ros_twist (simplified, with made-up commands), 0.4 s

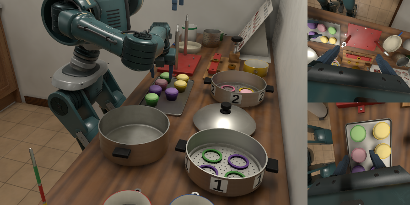R 289 21 71, -5 32 -95, 98 18 0, 63. L 282 281 298, 0 0 -100, 0 100 0, 110. Base. Camera 601 -1021 552, -27 83 -49, 95 32 0

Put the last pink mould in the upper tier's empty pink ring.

right_twist: {linear: {x: -0.006, y: 0.003, z: -0.093}, angular: {x: 0.00, y: 0.00, z: 0.02}}
right_gripper: {position: 0.063}
left_twist: {linear: {x: 0.000, y: 0.000, z: 0.000}, angular: {x: 0.00, y: 0.00, z: 0.00}}
left_gripper: {position: 0.110}
cmd_vel: {linear: {x: 0.000, y: 0.000}, angular: {z: 0.000}}
